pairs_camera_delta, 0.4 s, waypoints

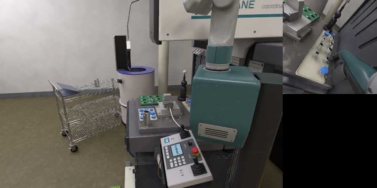R 481 111 1137, 2 93 36, 6 -36 93, 31, tips 15 24 124, 24 70 125, 6 70 125, -10 40 66, -22 40 59. Base. Camera 610, -3 -93 -36

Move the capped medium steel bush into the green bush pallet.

position x=-1 y=+1 z=+2 rotation rx=+0.0 ry=+0.3 rz=-0.1 grip=-1 thumb thumb_x=+0 thumb_y=+0 thumb_z=+0 index index_x=+0 index_y=+0 index_z=+0 middle middle_x=+0 middle_y=+0 middle_z=+0 ring ring_x=+0 ring_y=+0 ring_z=-1 little little_x=+0 little_y=+0 little_z=+0 | base forward=+0 left=+0 turn_left=+0.0
